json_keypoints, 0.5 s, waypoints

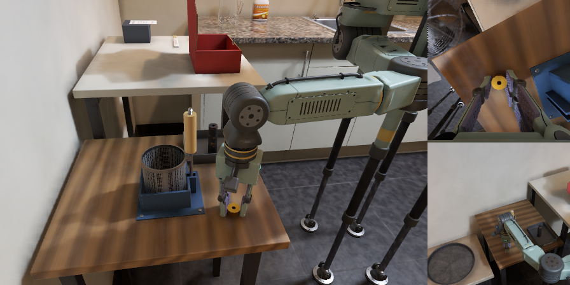R 590 485 20, 0 0 -100, 98 -22 0, 28. Base. Camera 627 925 479, 3 -83 -55, -100 -6 3
{"arm": {"points": [590.1, 485.0, 140.4, 567.1, 490.0, 20.4, 613.6, 479.5, 20.5]}, "base": [0.0, 0.0, 0.000]}

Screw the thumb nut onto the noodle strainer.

{"arm": {"points": [590.1, 484.9, 172.0, 570.2, 479.2, 52.0, 610.5, 490.5, 52.0]}, "base": [-0.2, 0.0, 0.000]}
